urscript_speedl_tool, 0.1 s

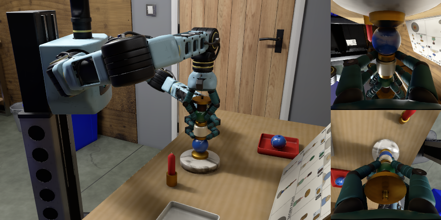R 106 322 834, 0 100 0, -98 0 21, 20, tips 19 -18 130, 19 18 130, -19 16 129, -19 -18 130. L 107 380 837, -22 0 -98, 98 0 -22, 29, tips 19 24 130, 19 -21 130, -19 -26 130, -19 27 130. Base. Camera 495, 0 35 94, 100 1 0

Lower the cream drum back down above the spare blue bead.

speedl(in_tool([0.000, 0.000, 0.000, 0.00, 0.00, 0.00]), a=5) # right
rq_move(200) # right
set_thumb([0.001, -0.023, 0.000]) # right
set_index([0.000, 0.025, 0.001]) # right
set_middle([0.000, 0.024, 0.000]) # right
set_ring([0.000, -0.023, 0.001]) # right
speedl(in_tool([0.000, 0.000, 0.000, 0.00, 0.00, 0.00]), a=5) # left
rq_move(221) # left
set_thumb([0.000, 0.000, 0.000]) # left
set_index([0.000, 0.000, 0.000]) # left
set_middle([0.000, 0.000, 0.000]) # left
set_ring([0.000, 0.000, 0.000]) # left
set_base([0.000, 0.000, 0.00])
